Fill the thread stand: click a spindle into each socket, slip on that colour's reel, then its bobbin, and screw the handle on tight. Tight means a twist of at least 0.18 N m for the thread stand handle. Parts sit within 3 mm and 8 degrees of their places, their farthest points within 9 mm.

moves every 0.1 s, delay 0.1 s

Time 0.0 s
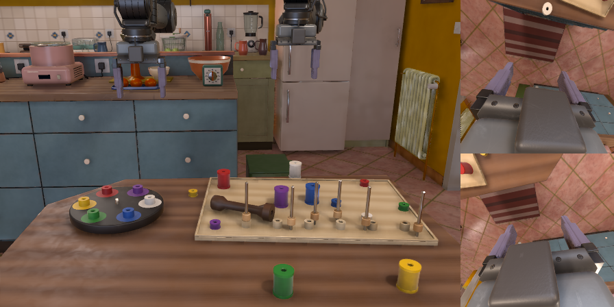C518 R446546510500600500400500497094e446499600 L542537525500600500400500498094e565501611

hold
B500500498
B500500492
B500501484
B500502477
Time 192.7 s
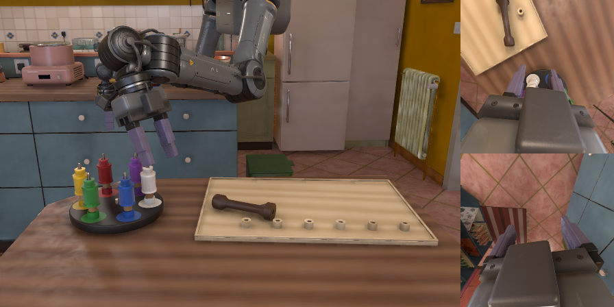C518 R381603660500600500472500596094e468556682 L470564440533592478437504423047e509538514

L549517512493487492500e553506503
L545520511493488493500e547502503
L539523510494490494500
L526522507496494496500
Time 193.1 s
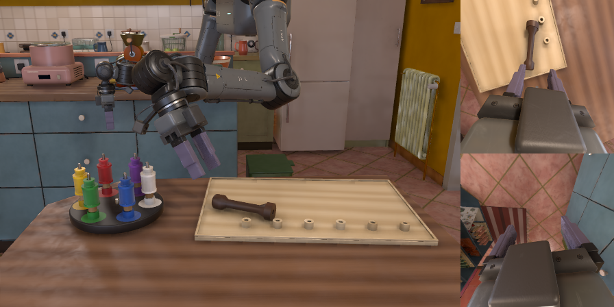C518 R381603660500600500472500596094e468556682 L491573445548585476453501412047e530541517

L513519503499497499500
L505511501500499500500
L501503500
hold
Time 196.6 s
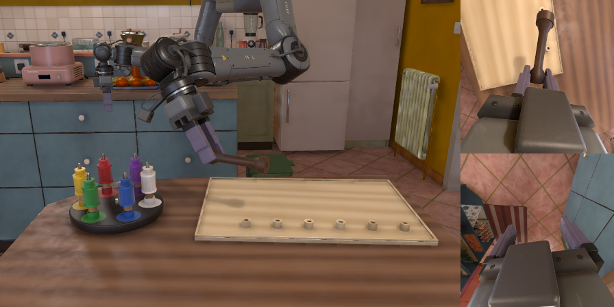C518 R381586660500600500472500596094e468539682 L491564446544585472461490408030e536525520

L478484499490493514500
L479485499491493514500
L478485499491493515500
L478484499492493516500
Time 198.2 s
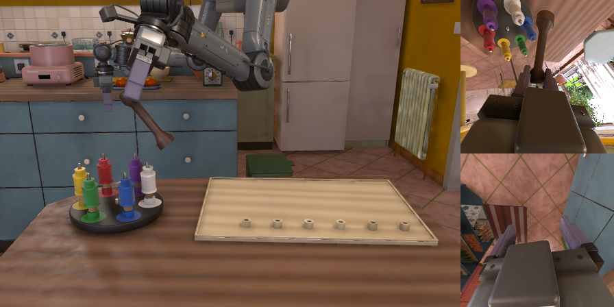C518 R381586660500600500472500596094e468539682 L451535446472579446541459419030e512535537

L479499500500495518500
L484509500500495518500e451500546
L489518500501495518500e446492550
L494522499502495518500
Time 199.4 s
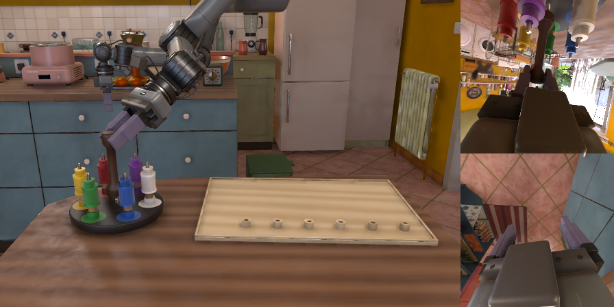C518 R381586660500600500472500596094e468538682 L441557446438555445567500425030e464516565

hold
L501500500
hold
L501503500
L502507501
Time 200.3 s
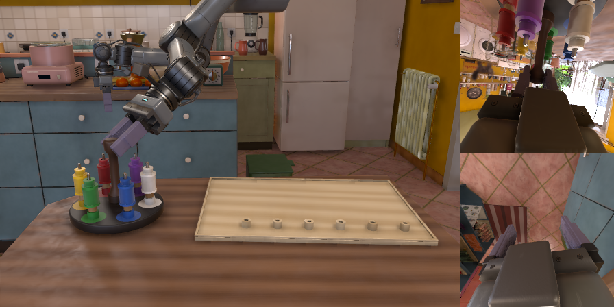C518 R381586660500600500472500596094e468539682 L441561446438555444567500425030e464517565

hold
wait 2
L500500500500500500500
hold
hold
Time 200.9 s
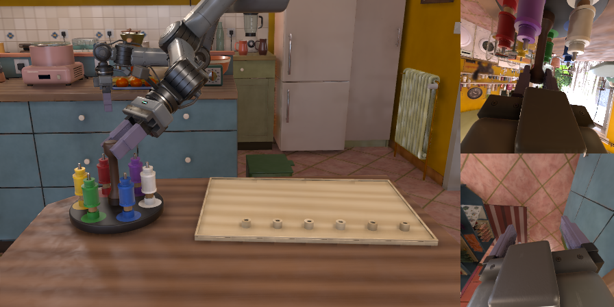C518 R381586660500600500472500596094e468539682 L441561446438555445566500425030e464517565

L501500500
L501500500500500500518
hold
hold
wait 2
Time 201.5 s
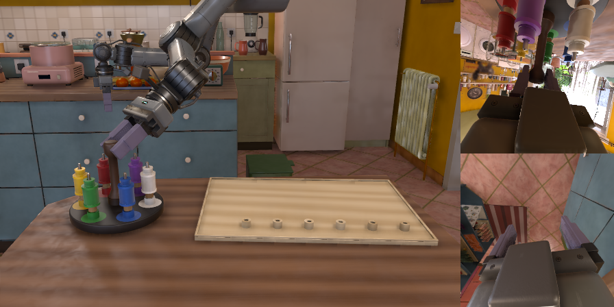C518 R381585660500600500472500596094e468539682 L441561446438555445566500425047e464517565

hold
L500500500501500498500
L501501499504501492500
L502502500507502487500
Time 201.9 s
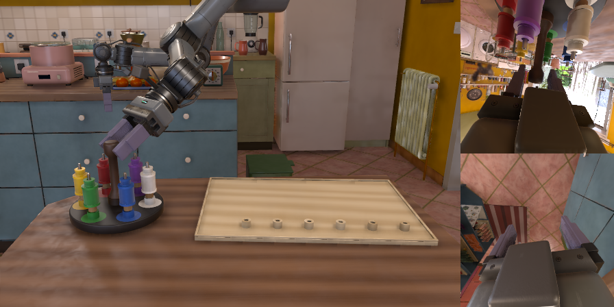C518 R381585660500600500472500596094e468539682 L441561446439558446566499425048e465517565

L501502500508503486500
L500502500509503486500
L500501500509503486500
L500502501509504486500
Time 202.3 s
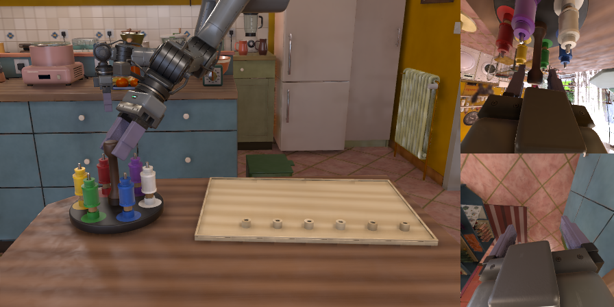C518 R381585660500600500472500596094e468539682 L442562446452576456562494422048e477527561

L499503500509505487500
L499503500509504487500
L499502500509504487500
L500504500509505487500
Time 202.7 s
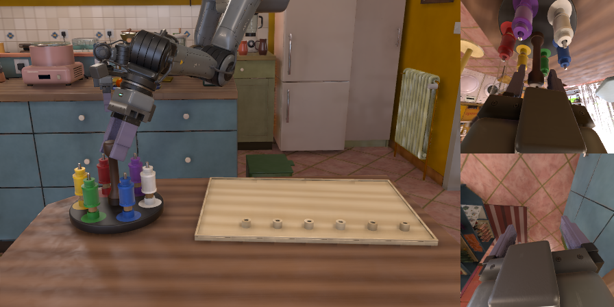C518 R381585660500600500472500596094e468539682 L442564446469591472555493417048e492531542

L500505500510505487500
L500505501510505488500
L500504501510505488500
L501505501510505488500
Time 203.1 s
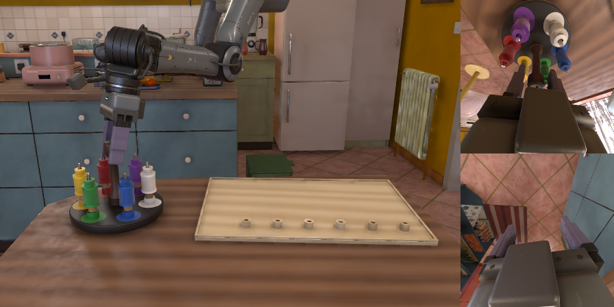C518 R381585660500600500472500596094e468539682 L442566447484598486548495412048e495527532

L501506501510504488500
L501505502509503490500
L501502501505502495500
hold
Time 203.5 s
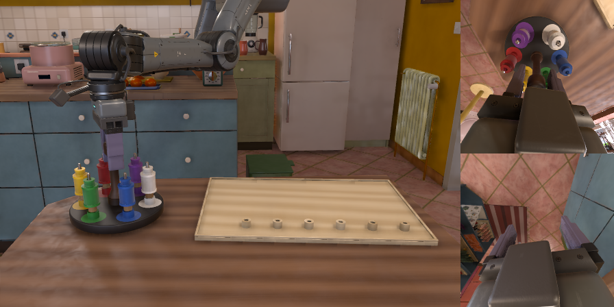C518 R381585660500600500472500596094e468539682 L442568447500600500543500410048e492520522

hold
hold
L500500500500500500475
hold
hold
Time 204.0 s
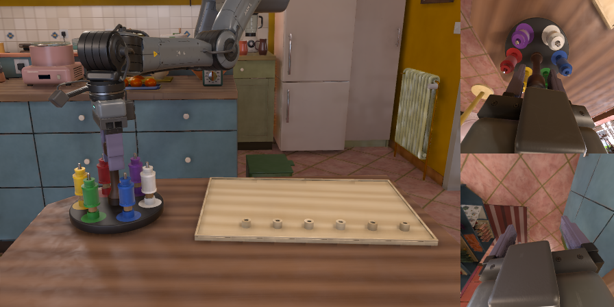C518 R381585660500600500472500596094e468539682 L443568447500600500542500409048e492519521

hold
hold
L500500499
L500500499500509500500
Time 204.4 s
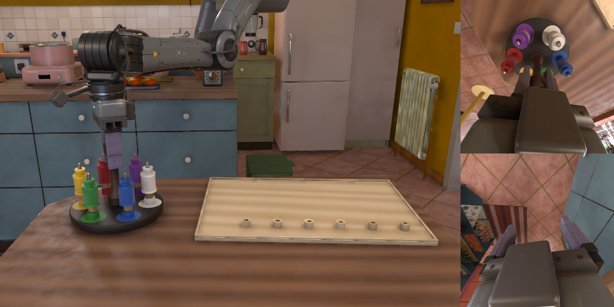C518 R381585660500600500472500596094e468539682 L442568447500600500542500409030e492519521

L500500499500529500492
L500500499500546500500
L500500499500553500500
L500500499500554500500
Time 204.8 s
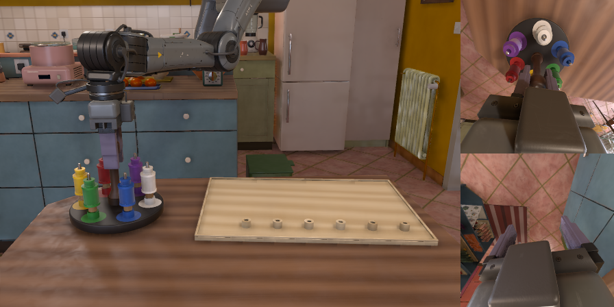C518 R381586660500600500472500596094e468539682 L442568447500600500483500401030e493520522

L500500500500553500500
L500500500500553500500
L500500500501553500500
L500500500501553500500
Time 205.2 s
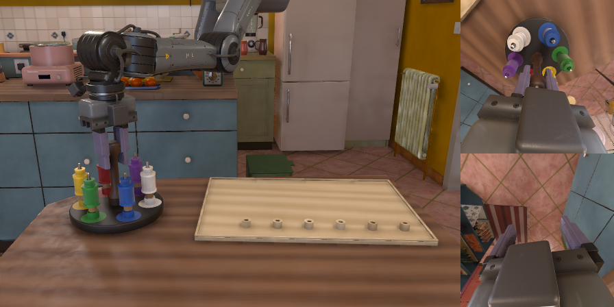C518 R381585660500600500472500596094e468539682 L442568447500600500416500445030e493520522

L501500501500553500500
L501500501500552500500e498493493
L501500501501552500500
L501500501501553499500
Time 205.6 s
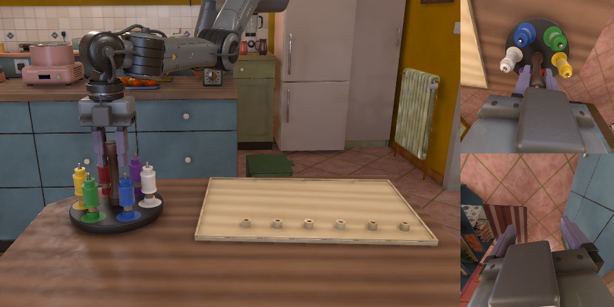C518 R381585660500600500472500596094e468539682 L442568447500600500403500523030e492517519

L501500501500553499500
L502500501500553500500
L502500500500553499500
L502500500500553499500
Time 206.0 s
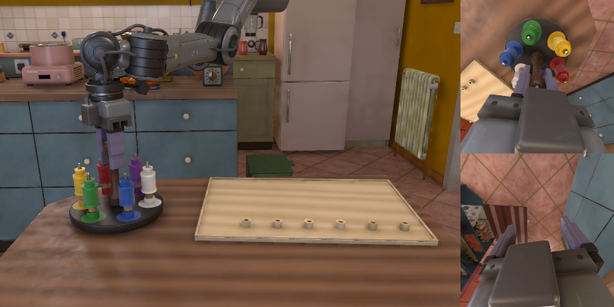C518 R381585660500600500472500596094e468539682 L442568447500600500442500581030e492514516

L502500500500552499500
L502499500500552499500
L503499500500553499500e502488488
L503499499500553499500e501494494
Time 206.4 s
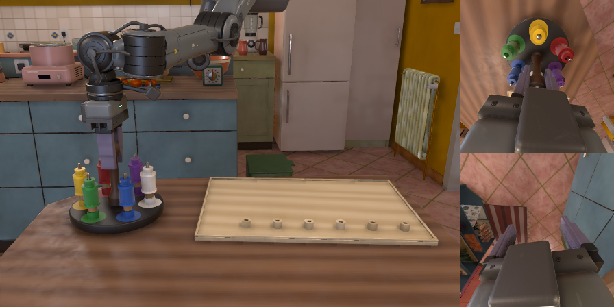C518 R381585660500600500472500596094e468539682 L442568447500600500519500598030e493508509

L503499499500553499500e500498498
L502499499500553499500e501498498
L502499499500552499500e500499500
L502499498500552500500e500499500
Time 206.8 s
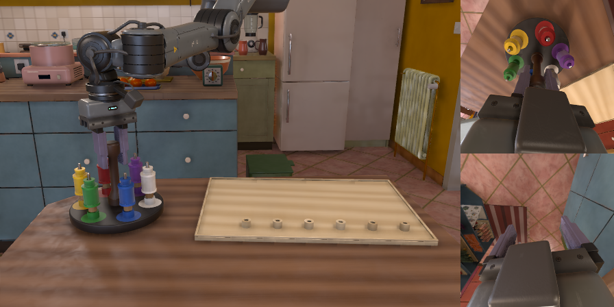C518 R381585660500600500472500596094e468539682 L442568448500600500585500553030e493507508

L502499498500553500500e500499499
L502499498500553500500e500500500
L502499498500553500500e500500500
L501499498500552500500e500500500
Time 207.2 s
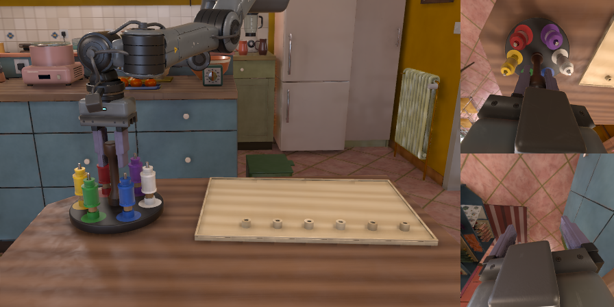C518 R381585660500600500472500596094e468539682 L442568448500600500594500465030e493507508

L501499498500552500500e500499499
L501499498500544500500e501497497
L501499499500524500500
hold
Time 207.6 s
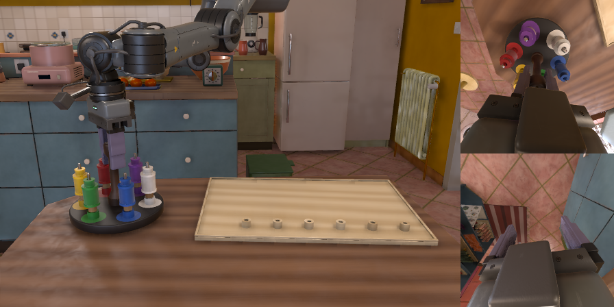C518 R381585660500600500472500596094e468539682 L442568447500600500558500418030e493506507

hold
L500499499500500500510
hold
hold
hold
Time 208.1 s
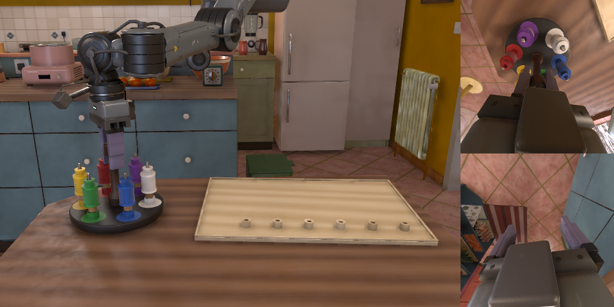C518 R381585660500600500472500596094e468539682 L442568447500600500556500417030e493506507

hold
hold
L500500500500498500500
L500500500500481500500
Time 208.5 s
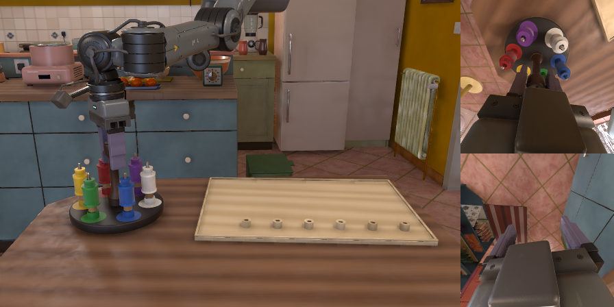C518 R381586660500600500472500596094e468539682 L442568447500600500556500417040e493506507

L500500500500460500500
L500501501500449500500e497517517
L500501501500446500500
L500500501500446500500
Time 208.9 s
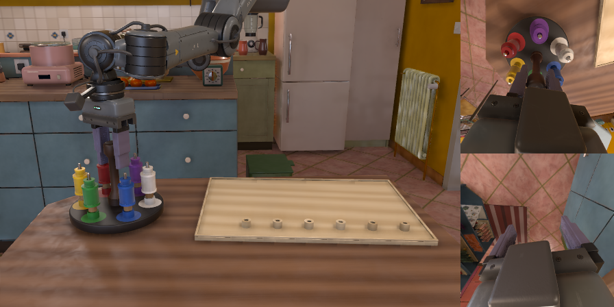C518 R381585660500600500472500596094e468538682 L442568447500600500594500465040e492512513

L500500499499447499500
L500500499499447499500
L500500500500447500500
L500500501500447500500
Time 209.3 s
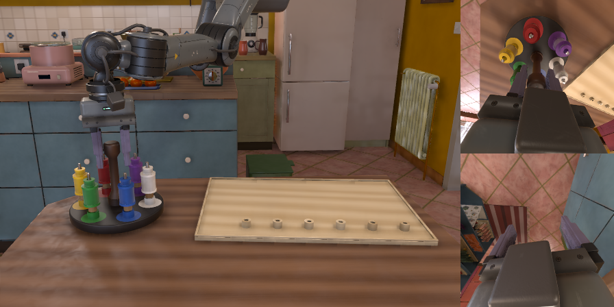C518 R381586660500600500472500596094e468539682 L443568447501600500593499536040e492516517

L500500500499446500500
L500500500499446500500
L500500500500447500500
L500500500500447500500
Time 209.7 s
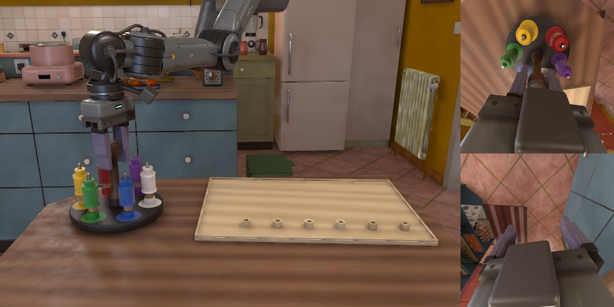C518 R381586660500600500472500596094e468539682 L443568447500600500527500596040e493520521

L500500499500447500500
L500500500500447500500
L500500500500446499500
L500500500500446499500
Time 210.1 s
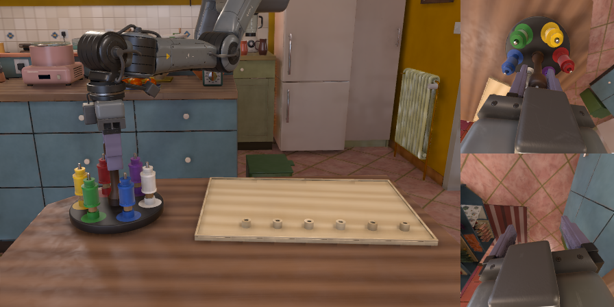C518 R381586660500600500472500596094e468539682 L443568447500600500457500590040e493520522

L500500500500447500500
L500500500499447500500
L499500500499446500500
L499499500500446500500
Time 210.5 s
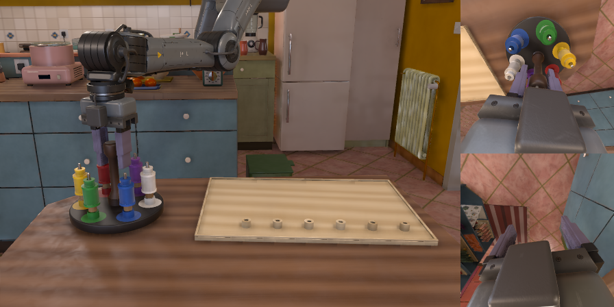C518 R381586660500600500472500596094e468539682 L443568447500600500404500529040e492519521

L500500500500447500500
L500500499500447500500
L500500500500446500500
L500500500500446500500
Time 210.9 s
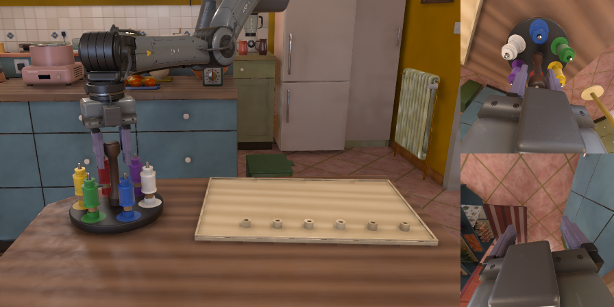C518 R381586660500600500472500596094e468539682 L442568447500600500420500440040e489515519

L500500500500447500500
L500500500500447500500
L500500500500447500500
L500500500500447499500
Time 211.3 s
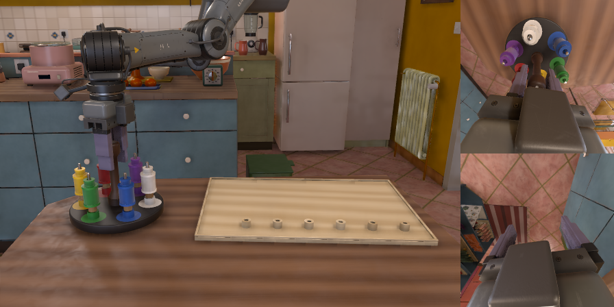C518 R381586660500600500472500596094e468539682 L442568447500600500480500402040e484511518

L500500500500447499500e490489497
L500499500500446500500e499499499
L501500500500446500500e501501500
L500500500500447500500e500500500
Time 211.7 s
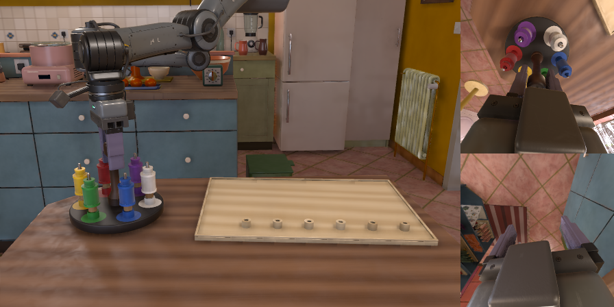C518 R381586660500600500472500596094e468539682 L442568447500600500558500419040e480507517

L499500500500448500500e499499500
L500500500500465500500
L501500500500486500500
L500500500
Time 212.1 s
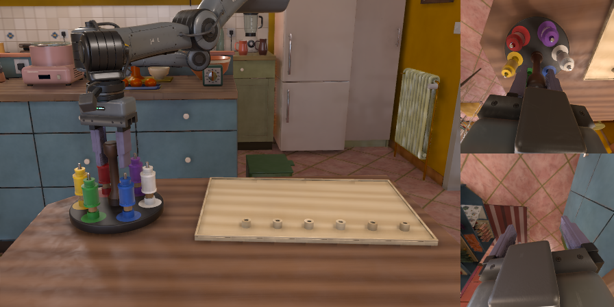C518 R381585660500600500472500596094e468539682 L442568447500600500597500476040e480506517

L500500500500500500483
hold
L500500500
hold
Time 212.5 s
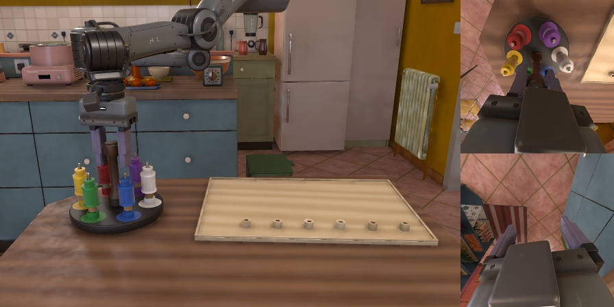C518 R381585660500600500472500596094e468539682 L443568447500600500598500479034e479506517

L501500499500502500500
L501500499500519499500e508508501
L501500499500541499492
L501500499500552500500
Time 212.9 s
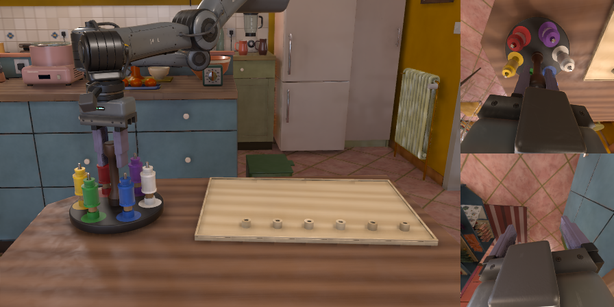C518 R381585660500600500472500596094e468539682 L442568447500600500591500459030e483509517

L501500499500554500500
L501500499500554500500
L501500499500555500500
L501500499500555500500
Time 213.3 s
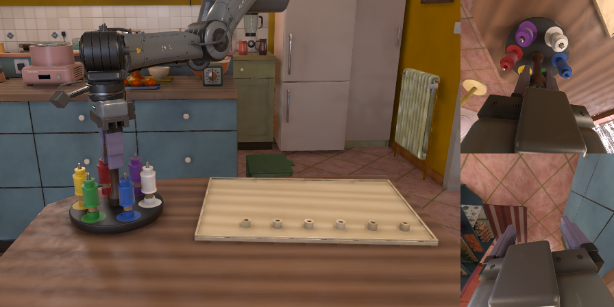C518 R381585660500600500472500596094e468539682 L442568447500600500542500409030e487514519

L501500499500554500500
L501500499500555500500
L501500499500555500500
L501500500500555500500
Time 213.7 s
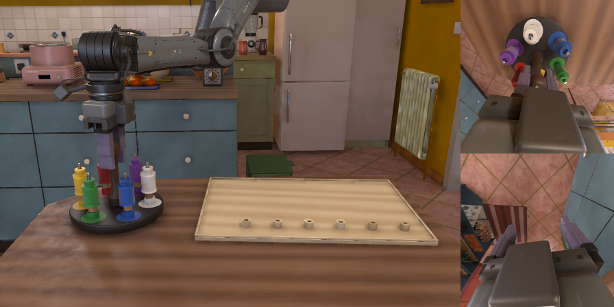C518 R381585660500600500472500596094e468539682 L442568447500600500452500412030e491519521

L501500500500555500500
L501500499500554500500
L501500499500554500500
L501500500500555500500
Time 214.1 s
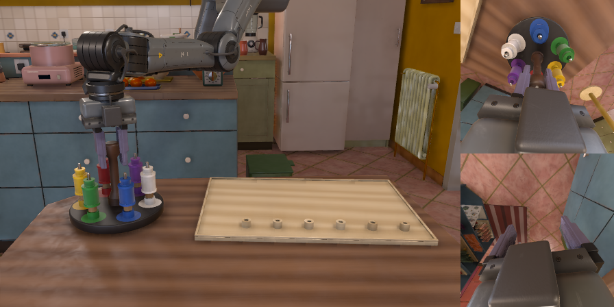C518 R381585660500600500472500596094e468539682 L442568447500600500403500476030e493520522

L501500500500555500500
L501500500500555500500
L501499499500555500500
L501499499500555500500
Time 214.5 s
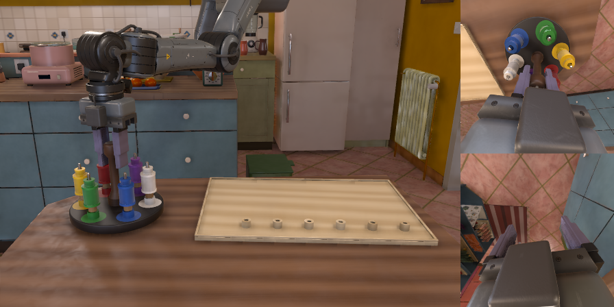C518 R381585660500600500472500596094e468539682 L442568447500600500411500546030e493520522

L501499500500554500500
L501499500500554500500
L501499499500555500500e498490489
L501499499500555500500
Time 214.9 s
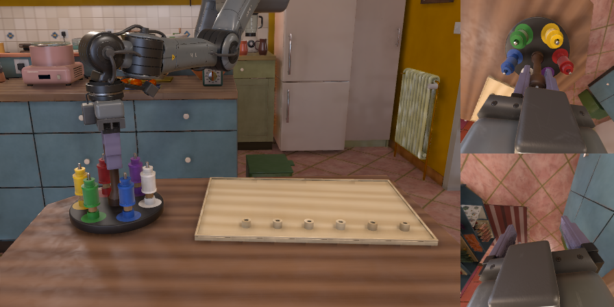C518 R381585660500600500472500596094e468539682 L442568447500600500484500599030e492517518

L501499499500555500500
L501499499500555500500
L501499499500555500500
L501499499500555500500
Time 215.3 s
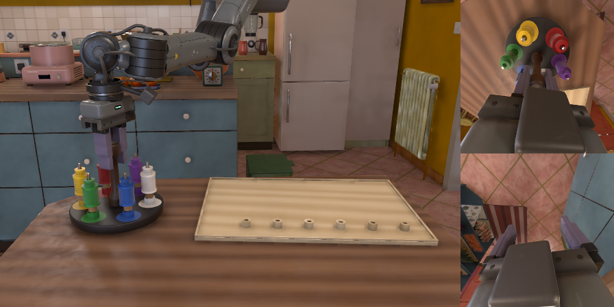C518 R381585660500600500472500596094e468539682 L442568447500600500562500578030e492512513

L501499499500554500500
L501499499500554500500e502488489
L502499499500555500500e501495495
L501499499500555500500e500498499
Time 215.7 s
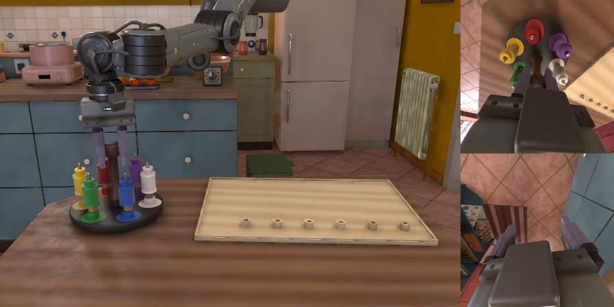C518 R381585660500600500472500596094e468539682 L442568447500600500600500508030e493507508

L501499499500555500500e500499499
L501499499500554500500e500499500
L501499499500553500500e500500500
L501499499500536500500
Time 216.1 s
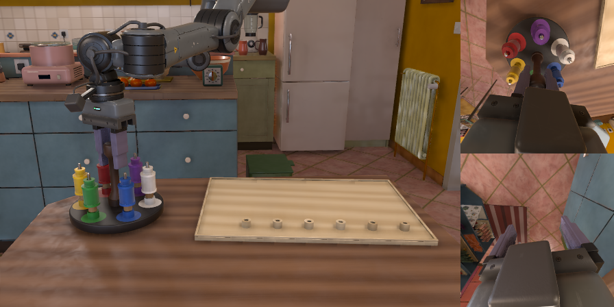C518 R381585660500600500472500596094e468539682 L442568447500600500573500432030e493507508

hold
L501499499500502500500
hold
L501499499500500500510
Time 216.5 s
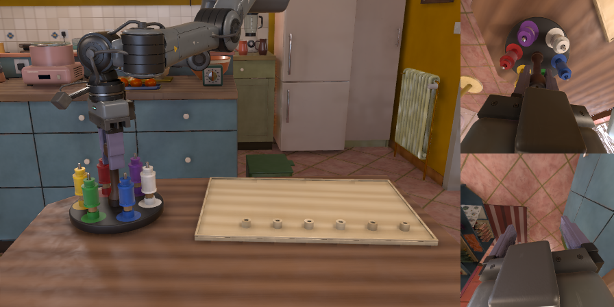C518 R381585660500600500472500596094e468539682 L442568447500600500556500417030e493506507

hold
hold
hold
hold
hold
